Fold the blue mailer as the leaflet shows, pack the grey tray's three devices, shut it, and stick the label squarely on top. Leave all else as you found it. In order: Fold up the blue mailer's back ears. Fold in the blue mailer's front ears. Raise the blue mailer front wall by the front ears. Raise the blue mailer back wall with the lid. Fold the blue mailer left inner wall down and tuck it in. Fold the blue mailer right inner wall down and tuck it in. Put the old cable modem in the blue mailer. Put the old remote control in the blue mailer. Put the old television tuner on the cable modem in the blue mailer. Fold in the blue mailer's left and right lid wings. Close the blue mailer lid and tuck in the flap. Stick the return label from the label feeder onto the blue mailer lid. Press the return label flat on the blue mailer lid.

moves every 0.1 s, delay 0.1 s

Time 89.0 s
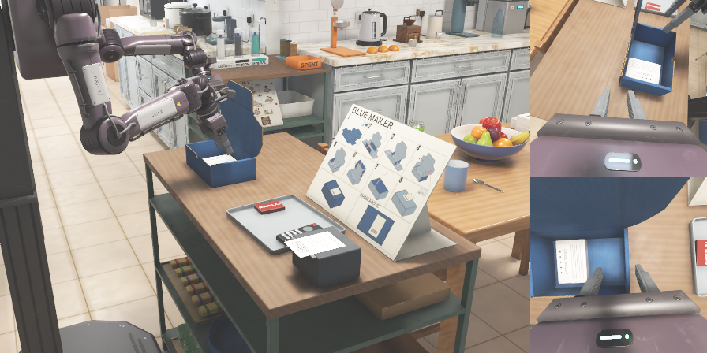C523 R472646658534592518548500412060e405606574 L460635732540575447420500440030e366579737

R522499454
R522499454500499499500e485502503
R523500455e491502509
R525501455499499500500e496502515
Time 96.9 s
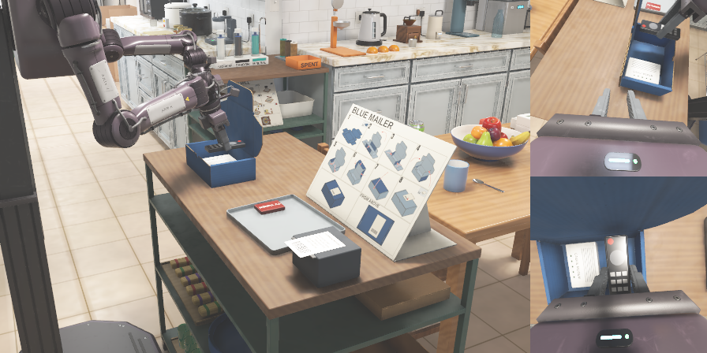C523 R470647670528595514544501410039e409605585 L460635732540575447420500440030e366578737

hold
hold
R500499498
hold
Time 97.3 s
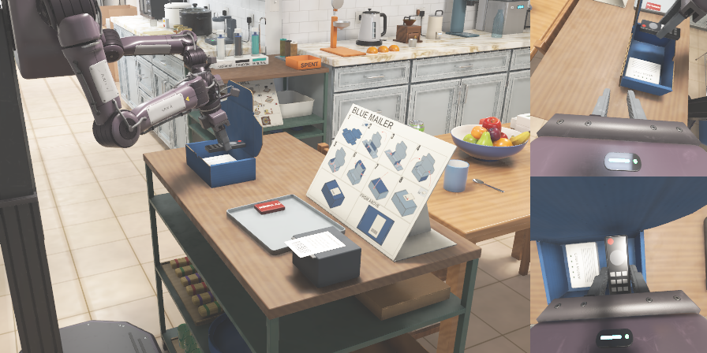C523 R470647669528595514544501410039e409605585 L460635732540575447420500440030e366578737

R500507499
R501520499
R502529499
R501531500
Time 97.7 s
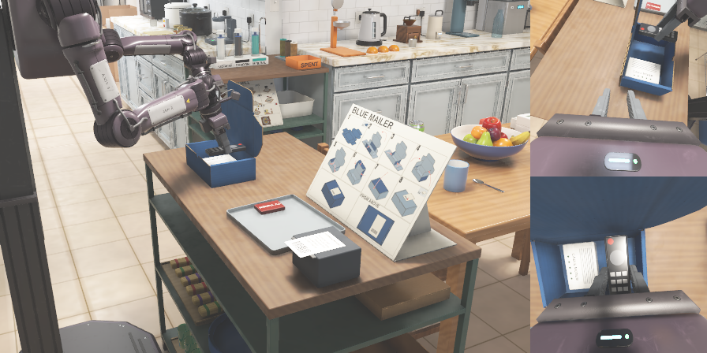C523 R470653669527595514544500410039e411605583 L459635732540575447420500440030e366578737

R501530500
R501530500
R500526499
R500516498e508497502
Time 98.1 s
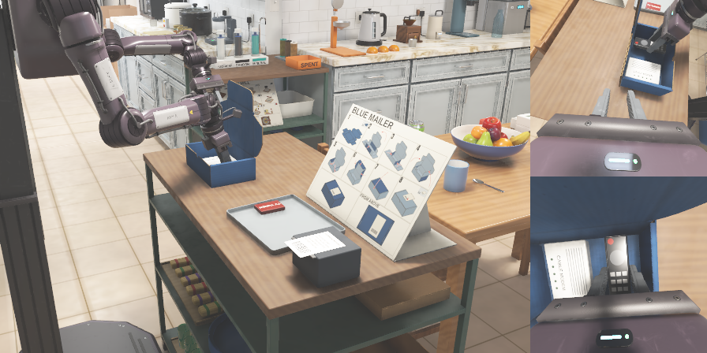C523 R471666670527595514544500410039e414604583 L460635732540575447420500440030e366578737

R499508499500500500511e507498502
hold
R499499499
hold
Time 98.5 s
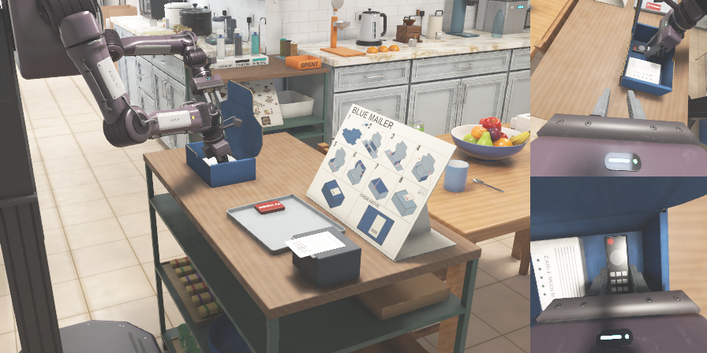C523 R471671670528595514544500410039e416603583 L460635732540575447420500440030e366579737

hold
hold
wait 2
R497478498501504499500
R495456496501508498540
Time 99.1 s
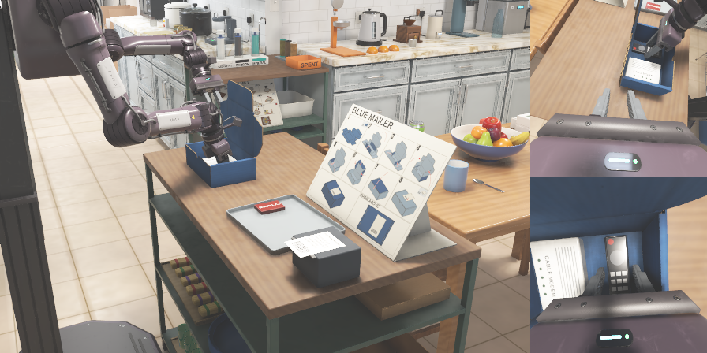C523 R471671670527595514544500410050e416603583 L460635732540575447420500440030e366579737

R494450493501510498540
R496454490501512499540
R503468481501515499540
R509483472501517498531
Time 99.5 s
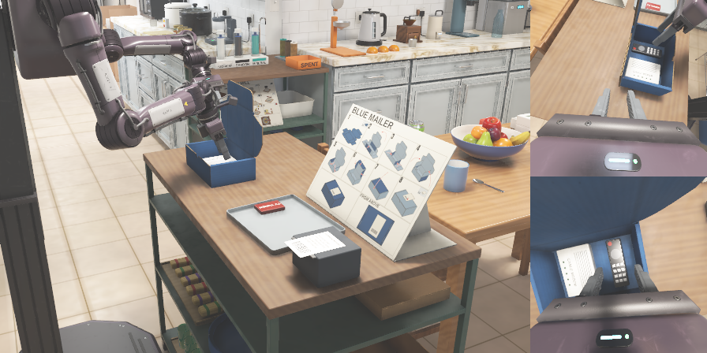C523 R469651668532594511530501405064e412605581 L459635732540574447420500440030e366579737

R512494467502517498500
R514498465502518498500
R513499465502518499500
R513498466502517499500
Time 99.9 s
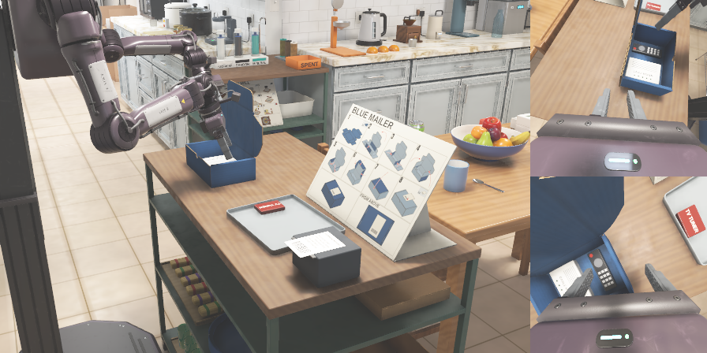C523 R476646653537593504500504400095e410604571 L460635732540575447420500440030e366579737

R513499467502517499500
R514499469501518499500
R514500472501518500500
R515501474501517500500
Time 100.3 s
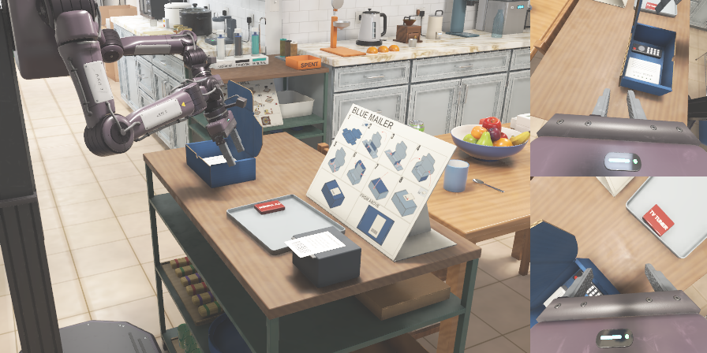C523 R481646640537593497477506403095e409604567 L459635732540575447420500440030e366579737

R515502476500517501500
R515502477500518501500
R515502478500518502500
R515502478500517502500
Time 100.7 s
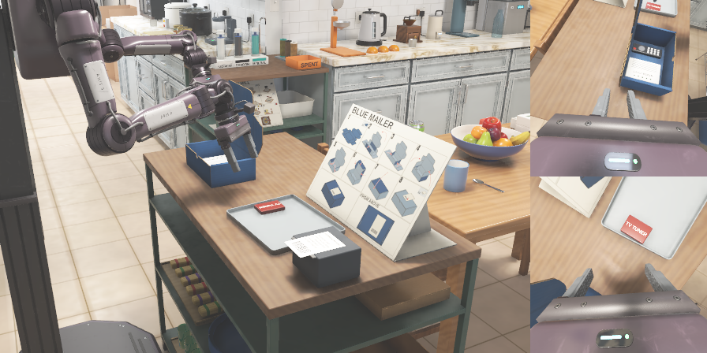C523 R488647630534593488451507413095e411603567 L460635732540575447420500440030e366578737

R515502478501517501500
R515502478501518501500
R515502478500517502500
R516502478500517502500
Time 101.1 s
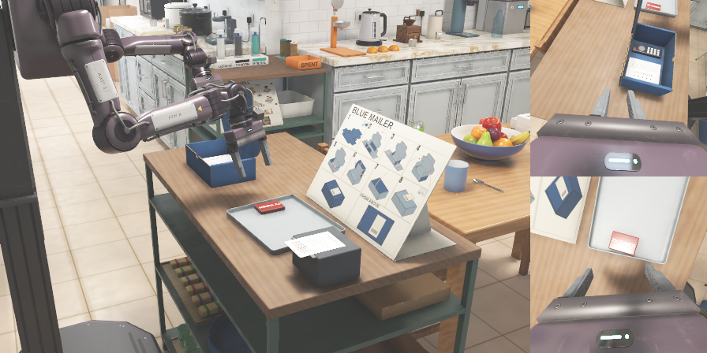C523 R496648620527594480429506430095e414603570 L460635732540575447420500440030e366579737

R516504478500518502500
R514509479500517502500
R510523485500512502500
R506535491499507503500
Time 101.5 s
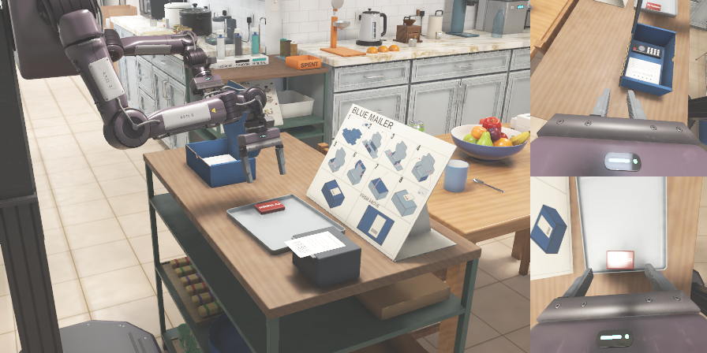C523 R503651611517595474413503451095e419602574 L460635732540575447420500440030e366579737

R502524495
R500507498
hold
hold
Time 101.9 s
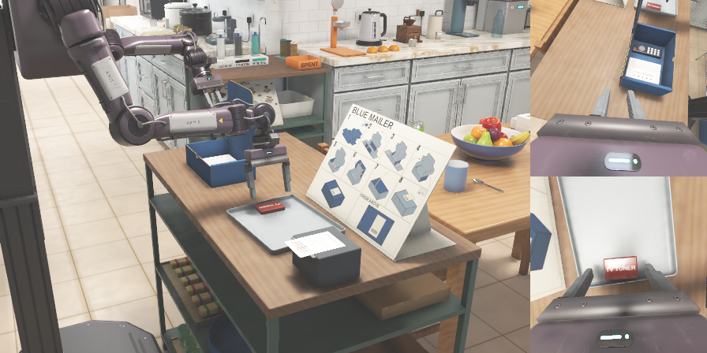C523 R505661609513595472410500457095e420601577 L460635732540575447420500440030e366579737

hold
hold
R498510500500499500500
R497519500500497500500
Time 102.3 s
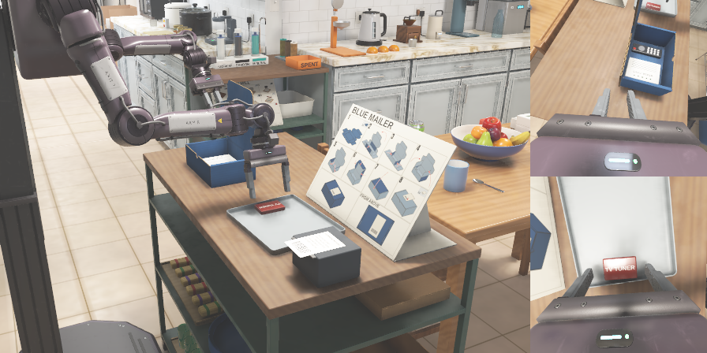C523 R505661609513595472410500457095e420601577 L460635732540575447420500440030e366579737

R497518500
R499512499
R499509499
R499508499
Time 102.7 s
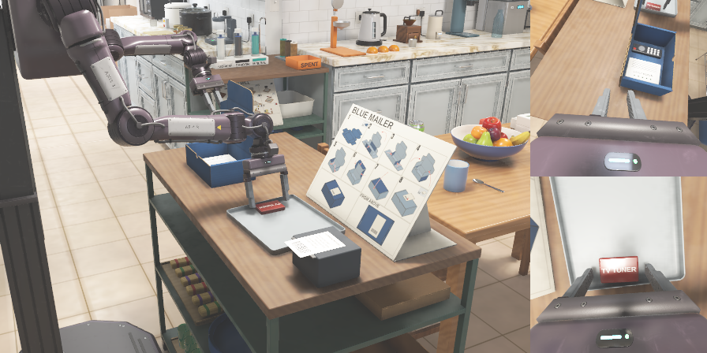C523 R504669609514595473411500454095e420602578 L460635732540575447420500440030e366579737

R499505500
hold
R499499499
R499499498500500500473
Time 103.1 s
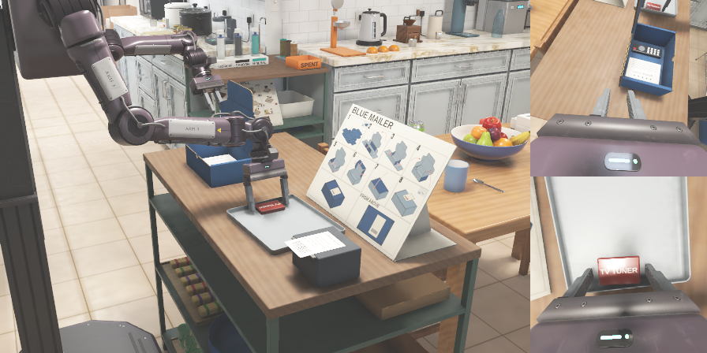C523 R504671609514595473411500454095e420602579 L460635732540575447420500440030e366579737

hold
R499499499
hold
hold
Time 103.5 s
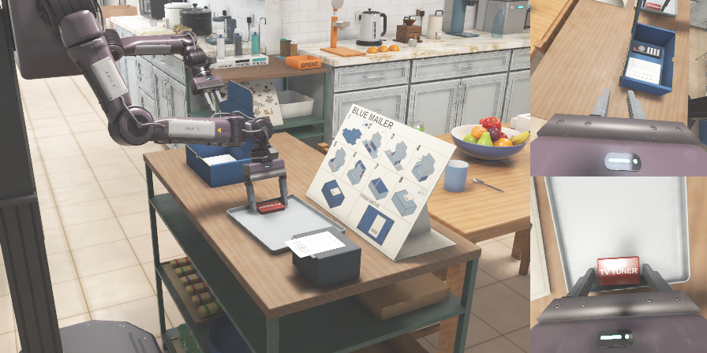C523 R504671609514595473411500454075e420602579 L460635732540575447420500440030e366579737

hold
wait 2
R498479501500496500500
R496460504500492500500
R493463507500488500500
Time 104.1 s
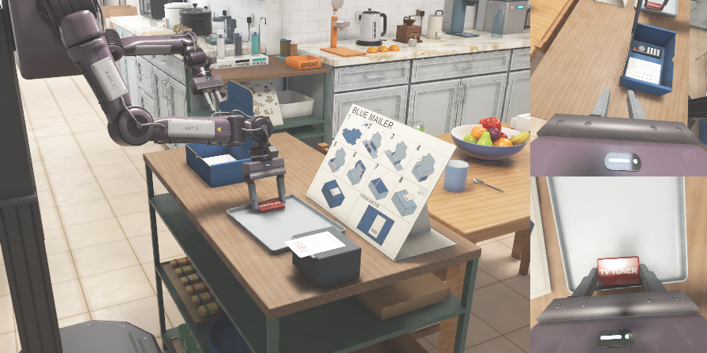C523 R504667609515595473412500452074e419602577 L460635732540575447420500440030e366579737

R490475509500484500500
R490481511500481500500
R490485511500481500500
R490488511500482500500
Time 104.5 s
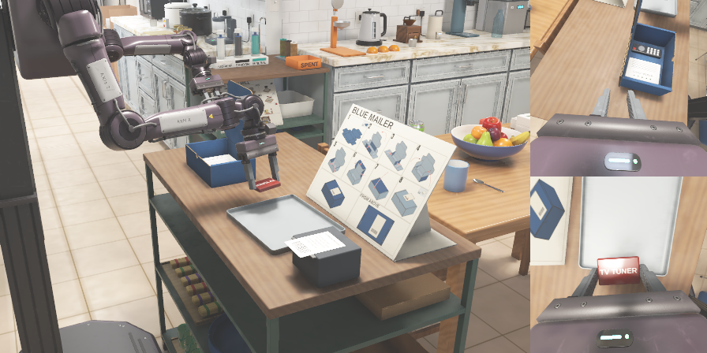C523 R500654614522595478429500430074e414603572 L459635732540575447420500440030e366579737

R490490511500482500500
R490492512501481500500
R489494513501481500500
R488496513500482500500
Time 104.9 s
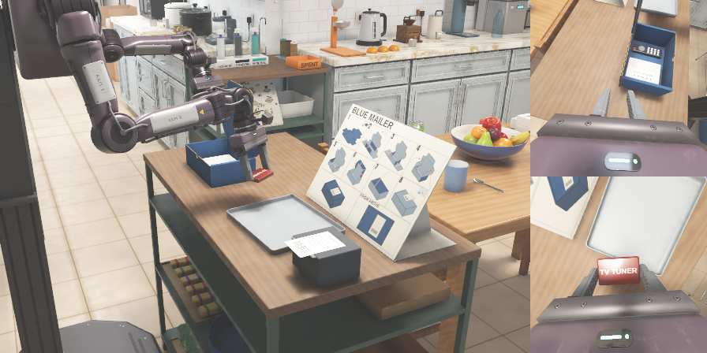C523 R496650619527595484449500414074e410604571 L460635732540575447420500440030e366579737

R489497512500482500500
R489498512500481500500
R489497512500481500500
R489497513500482500500
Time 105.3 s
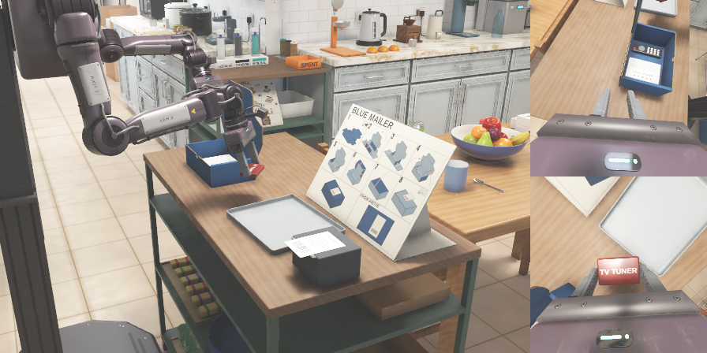C523 R491649626530595494479500402074e404606571 L460635732540575447420500440030e366579737

R489498513500482500500
R489498513500482500500
R489498513501482500500
R487498516501481500500
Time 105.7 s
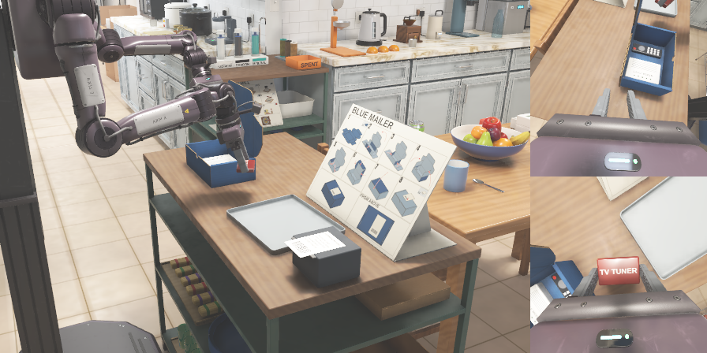C523 R487648631531595501504500400074e401606572 L460635732540575447420500440030e366579737

R485498521500482500500
R483498531500487500500
R481498542500491500500
R480499547500494500500
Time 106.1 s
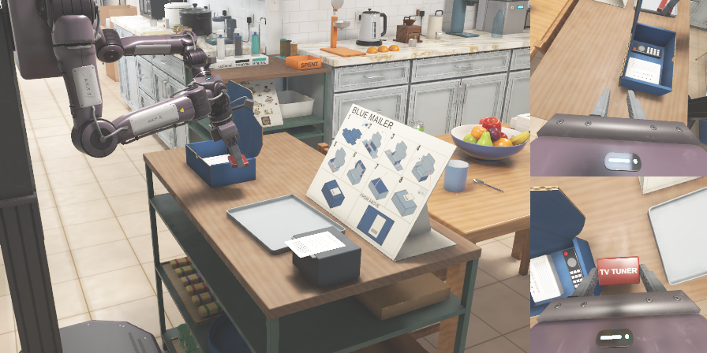C523 R479647644529595510531500405074e400607576 L460635732540575447420500440030e366578737

R480499548500495500500
R479499548501496500500
R479498548501496500500
R479498548501496500500
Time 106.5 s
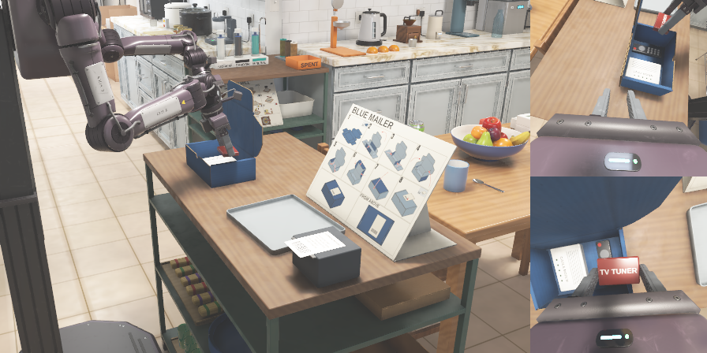C523 R471647663529595511537500407074e407606581 L460635732540575447420500440030e366578737

R479499548501496500500
R480499548500496500500e517491534
R481498544500496500500
R488498526
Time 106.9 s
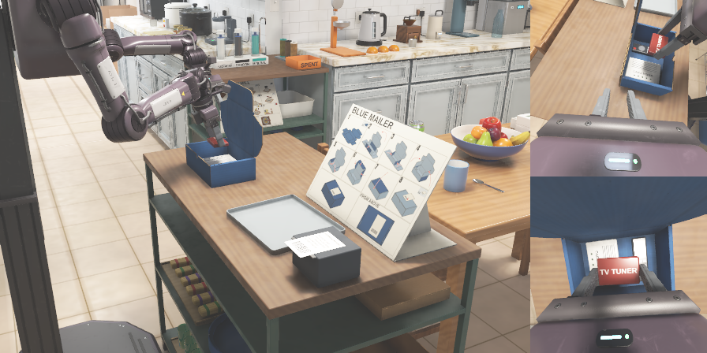C523 R461647688528595513543500410074e415602598 L459635732540575447420500440030e366579737

hold
R499499498
hold
R500502498
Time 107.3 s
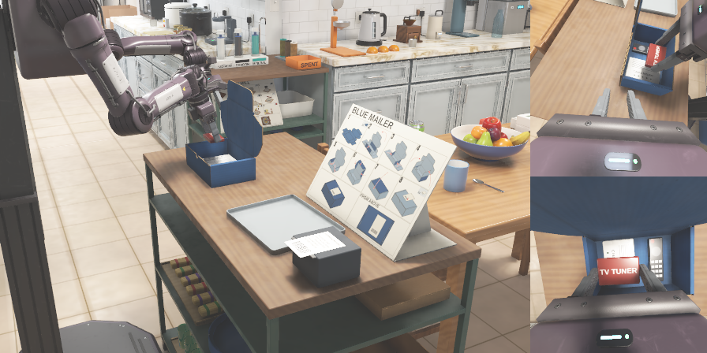C523 R458647692528595514544500410074e415602599 L460635732540575447420500440030e366579737

R501515498
R502529499
R503535499
R503532499
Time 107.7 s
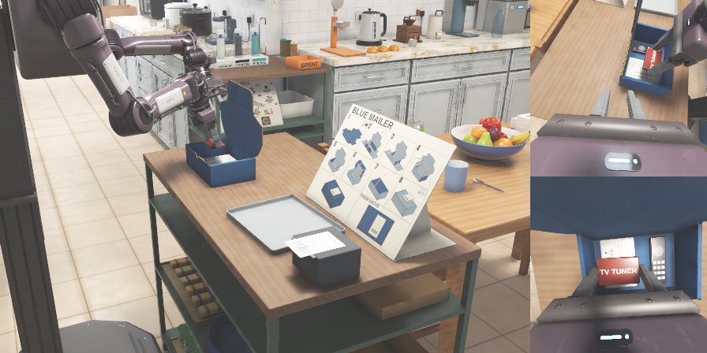C523 R459654692528595513544500410074e416601598 L459635732540575447420500440030e366579737

R501523499
R499513499501500500512
R499505499
hold
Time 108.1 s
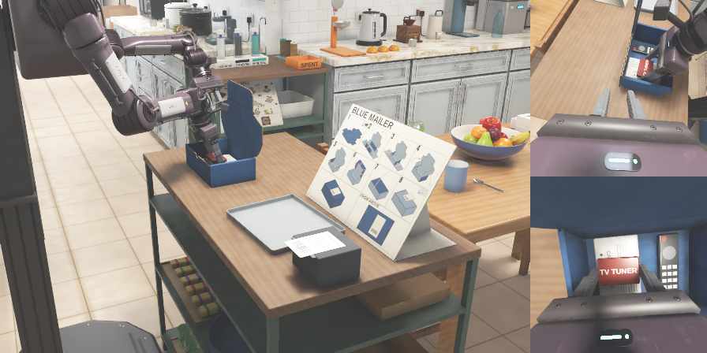C523 R460665693528595514544501410074e417601599 L460635732540575447420500440030e366579737

hold
hold
hold
hold
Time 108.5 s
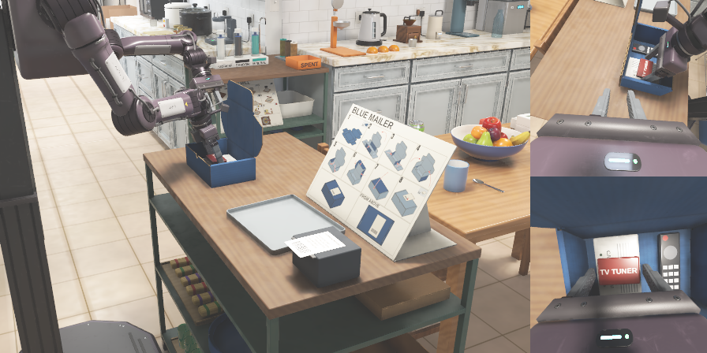C523 R460665693528595514544501410086e417601599 L460635732540575447420500440030e366579737

hold
R498478498503495495500
R498458496505490491460
R501456488506489490460
R506464479506488490460
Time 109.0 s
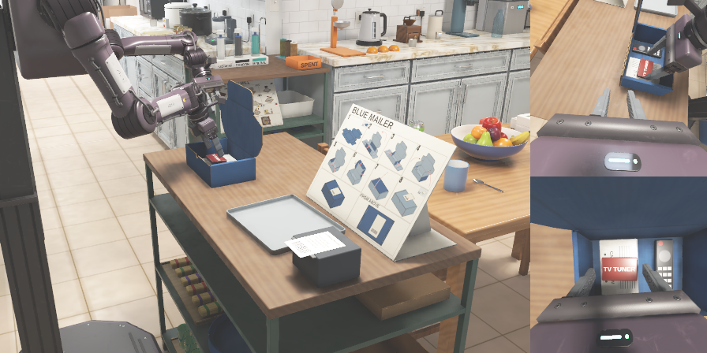C523 R459656692533592520551501414086e418602593 L460635733540574447420500440030e366579737

R512478469505487491500e508497456
R518489460504487492460
R521494456504487492469
R520495456504487492500
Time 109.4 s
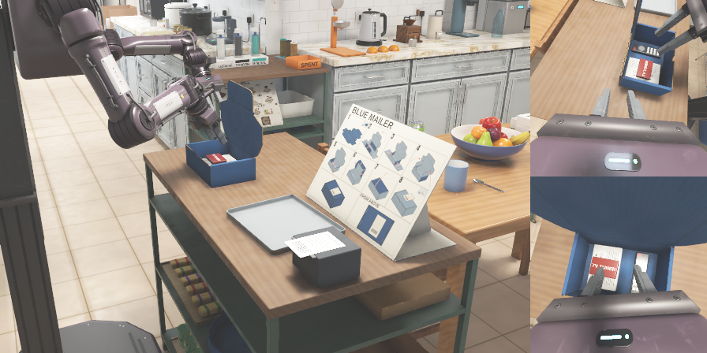C523 R466645677540584536568499427039e421599567 L460635732540575447420500440030e366579737

R520495457503487492500
R519495457503487492500
R520495458504486493500
R520495460503486494500
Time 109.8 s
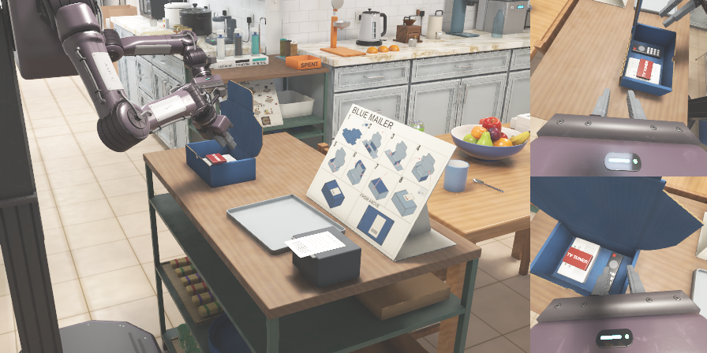C523 R474643661541578547580494440030e422593550 L460635732540575447420500440030e366579737

R519494467502485495500
R518494477502483496500
R517494484501483498500
R516493488500483499500
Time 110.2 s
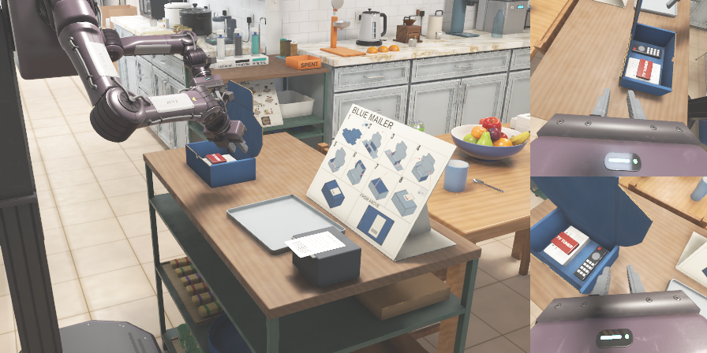C523 R483641646534573560591489461030e424582537 L460635732540575447420500440030e366579737

R515493492499483500500
R515494494499483501500
R515494497499483501500
R514494500499483502500
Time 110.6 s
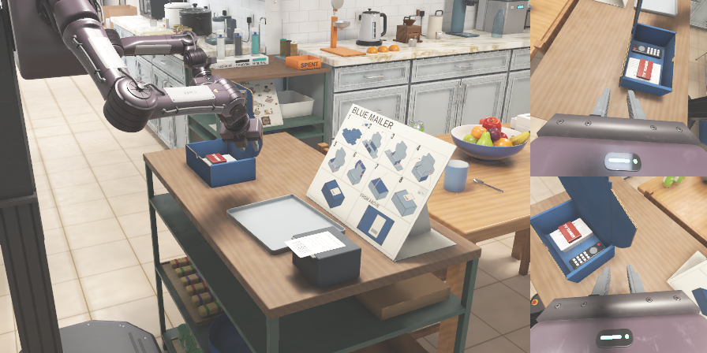C523 R491639642517573566598489486030e432577538 L460635732540575447420500440030e366579737

R514494505499483504500
R514495509499484505500
R513495513499484506500
R511495514499485506500
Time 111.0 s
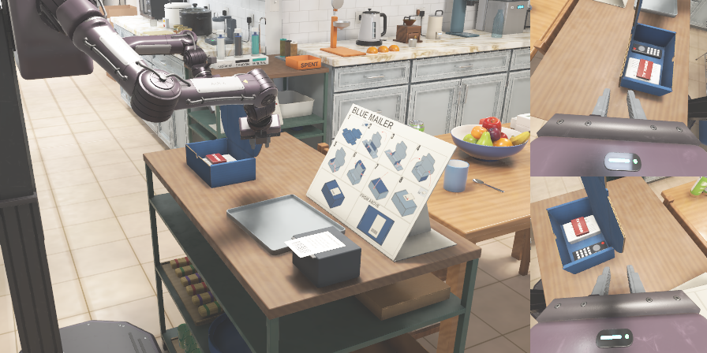C523 R499636645493574567599496515030e448573556 L460635732540575447420500440030e366579737

R506496509499491503500
hold
R498499497
hold
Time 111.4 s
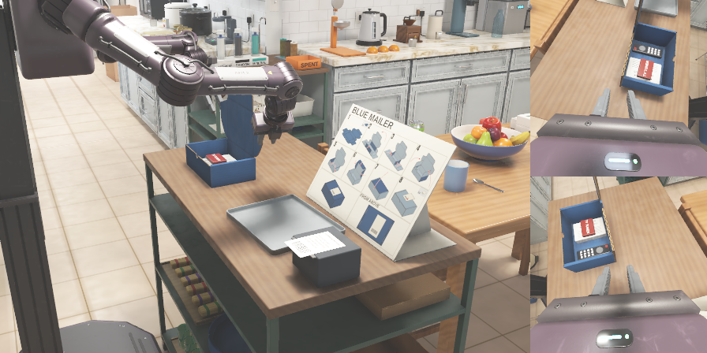C523 R501635649482574565596500527030e452571564 L460635732540575447420500440030e366579737

R498499500 L499499497
R494499511 L505499490e505498499
R490499522 L509499481500499500500e504499499
R488499526 L510499477e504499498
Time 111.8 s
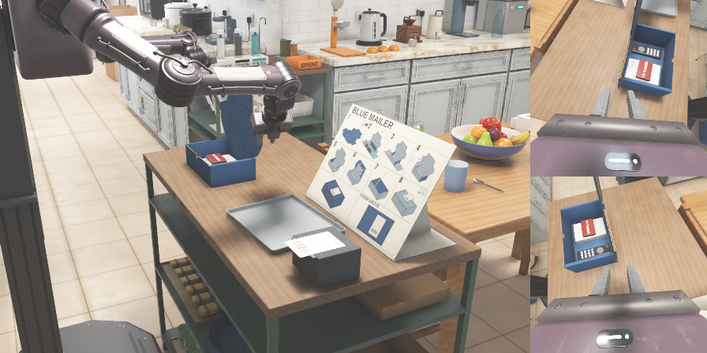C523 R500635652482574565596500527030e452572565 L461635729540575447420500440030e366579737

R487498524500499500470 L508499478500499500470e504499498
R489498513 L504498484e503498500
R492498504 L499499492e500497502
R495499499500503500500 L496499496500498499500e496500502
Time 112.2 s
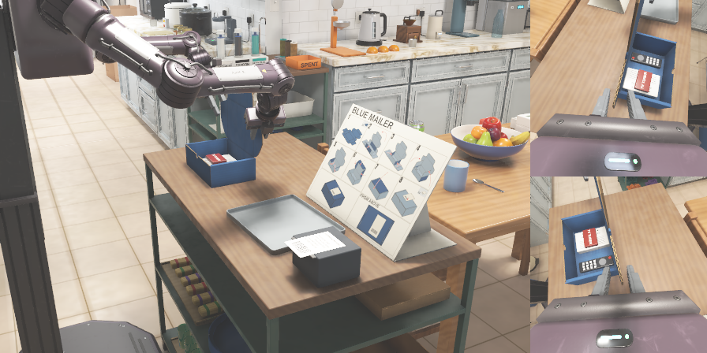C523 R496635660482574564596500527024e452573568 L465635722541575447421500439030e366579737

R496499498500505500500 L496499497500495499500e492502502
R495500498500509500500 L495500497500491500500
R494500499500514500500 L495500496500487500500
R494500499500517500500 L495499495500484500500
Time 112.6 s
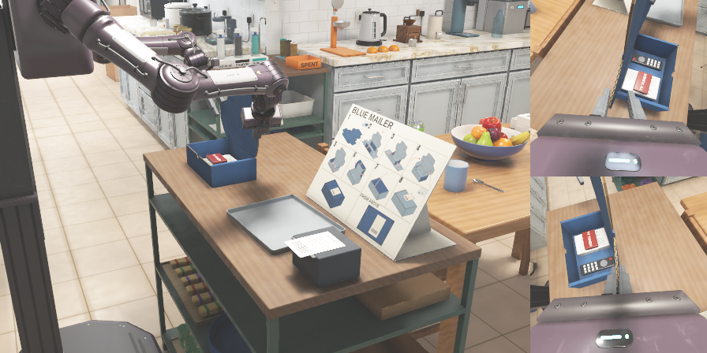C523 R494635660487574566598500520002e449575564 L464635721545575451426500433031e360580738

R494500499500518500500 L495499495500482500500
R494500500500519500500 L496499495500481499500
R494500500500519500500 L497499496500481499500
R494500500500519501500 L498499496500481500500
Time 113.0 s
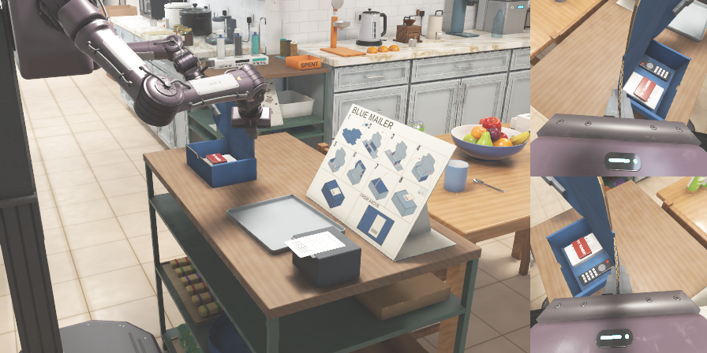C523 R491635660508574567599499489002e439581553 L462635718558574467450500414002e346587735

R494500501500519501500 L498499496500481500500
R494500501500518501500 L497499495500481500500
R494500501500518501500 L497499495500481500500
R495500502500519500500e492507501 L498499495500482499500e492513484
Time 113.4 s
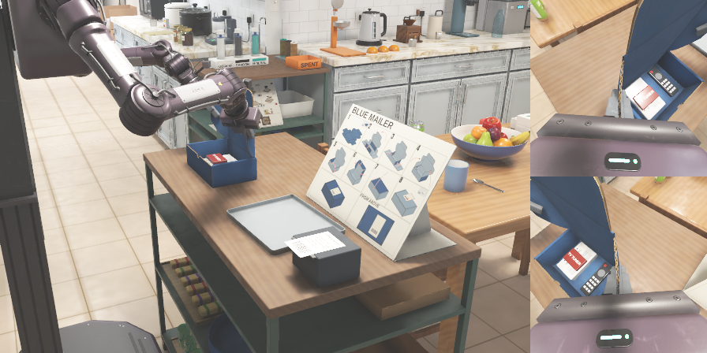C523 R489635660526574562592500461002e433585550 L461635716565575485477500403002e339591730

R495500502500519500500 L499499495500482499500e494514481
R495500502500519501500 L499499494500481500500
R495500502500518501500 L500499494500481500500
R495500503500518501500 L500499495500482499500
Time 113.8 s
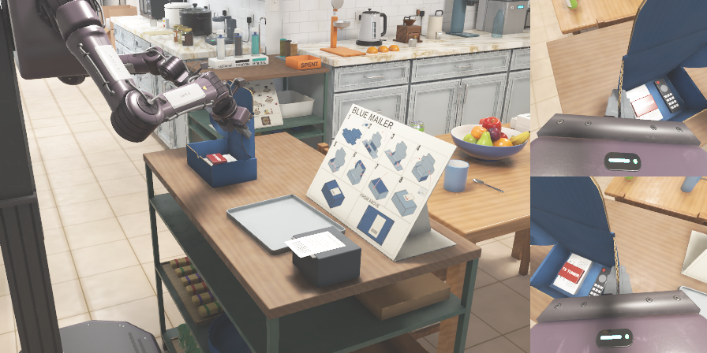C523 R487635661543574551576500435002e429589552 L461635714566575504506500400002e337596723

R496500504500519501500 L500499495500482499500
R496500504500519501500 L501499495500481499500
R497500503500517501500 L501499495500483500500
R498500502500510501500 L500499498500490500500
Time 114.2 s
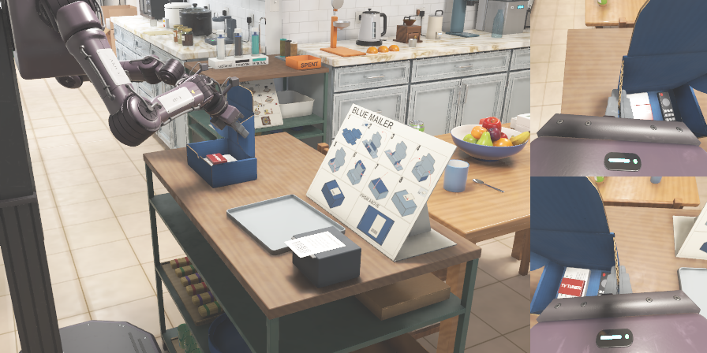C523 R486635663555574539557500418002e428591556 L461635712563574521531500405002e339597722

R499500500500502500540 L499499500501498499540
R500500498500492500540 L498499502501507499540
R502500496500484500540 L498499504501515500540
R502500495500482501540 L498499505501518500540
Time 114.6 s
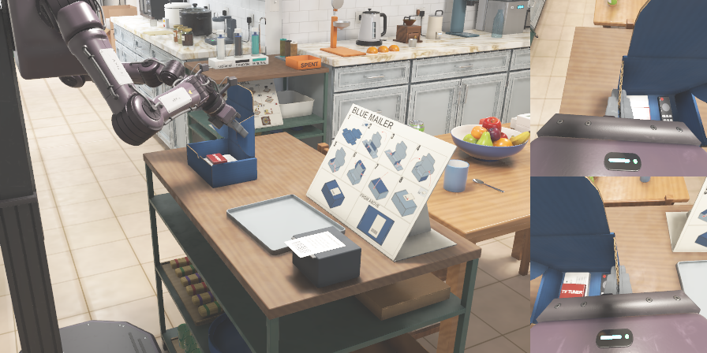C523 R486635663555574539557500418003e428592555 L461635712563574521532500405002e338598721

R502499496500481500540 L498499505500519500540e496498502
R502499496500481500500 L497500505500519500535e500496507
R502499494500481500500 L496499505500519500500e502495510
R501499493500481500500 L495500505500519500500
